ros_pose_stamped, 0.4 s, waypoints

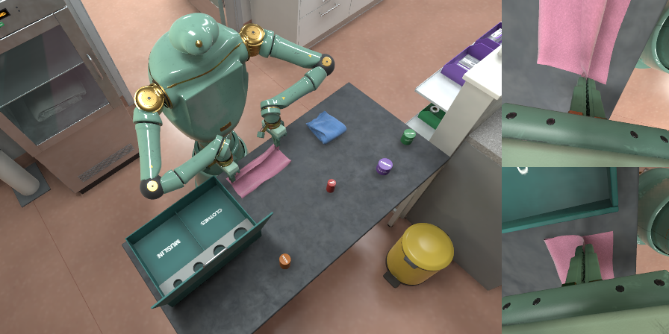R 346 -121 48, 17 0 -98, -98 -1 -17, 2. L 335 140 49, 18 0 -98, -98 0 -18, 2. Base. Camera 1036 -439 1398, -43 26 -86, 62 78 -8
right_pose: {position: {x: 0.3461, y: -0.1210, z: 0.0481}, orientation: {x: -0.709, y: 0.700, z: -0.062, w: 0.061}}
right_gripper: {position: 0.0022}
left_pose: {position: {x: 0.3352, y: 0.1399, z: 0.0488}, orientation: {x: -0.705, y: 0.704, z: -0.065, w: 0.062}}
left_gripper: {position: 0.0017}
base: {forward: 0.0000, left: 0.0000, turn_left: 0.000}

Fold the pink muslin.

right_pose: {position: {x: 0.4013, y: -0.1215, z: 0.0810}, orientation: {x: -0.708, y: 0.700, z: -0.062, w: 0.060}}
right_gripper: {position: 0.0053}
left_pose: {position: {x: 0.3866, y: 0.1406, z: 0.0872}, orientation: {x: -0.705, y: 0.704, z: -0.061, w: 0.059}}
left_gripper: {position: 0.0000}
base: {forward: -0.0001, left: -0.0004, turn_left: 0.000}
